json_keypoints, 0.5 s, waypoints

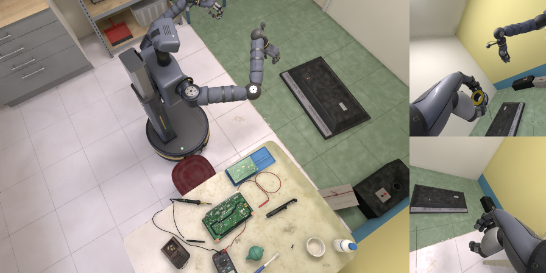R 629 -256 886, 6 5 -100, 66 -75 0, 31, tips 15 24 125, 21 70 126, 4 70 125, -13 71 122, -27 73 109. L 578 209 905, 36 -61 -70, -35 61 -71, 34, tips 15 -23 124, 24 -72 125, 7 -73 125, -10 -43 56, -22 -42 51. Base. Camera -267 -877 2137, 19 32 -93, 81 -59 -4
{"right": {"points": [622.3, -261.4, 1005.8, 612.0, -236.5, 886.1, 645.7, -275.2, 886.2], "thumb": [15.2, 23.6, 124.5], "index": [21.0, 70.1, 125.5], "middle": [3.9, 69.9, 125.1], "ring": [-12.7, 70.8, 121.8], "little": [-27.3, 72.5, 109.4]}, "left": {"points": [535.5, 282.4, 989.2, 568.5, 225.4, 885.3, 587.7, 192.2, 923.9], "thumb": [15.4, -22.9, 124.2], "index": [23.9, -71.8, 125.0], "middle": [6.7, -72.8, 125.3], "ring": [-10.2, -42.7, 55.9], "little": [-22.1, -41.7, 50.6]}, "base": [0.0, 0.0, 0.000]}

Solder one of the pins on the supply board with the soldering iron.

{"right": {"points": [622.1, -264.1, 1005.3, 611.8, -239.1, 885.7, 645.5, -277.8, 885.6], "thumb": [15.4, 23.8, 123.9], "index": [21.0, 70.3, 124.9], "middle": [3.9, 70.4, 124.9], "ring": [-12.7, 70.7, 121.8], "little": [-27.2, 72.4, 109.4]}, "left": {"points": [537.6, 279.8, 988.1, 573.0, 218.4, 889.3, 587.1, 194.1, 917.5], "thumb": [16.4, -38.4, 120.7], "index": [22.5, -64.2, 123.8], "middle": [6.4, -63.8, 122.8], "ring": [-10.3, -42.8, 55.8], "little": [-21.5, -41.3, 50.8]}, "base": [-29.9, -0.9, 0.056]}
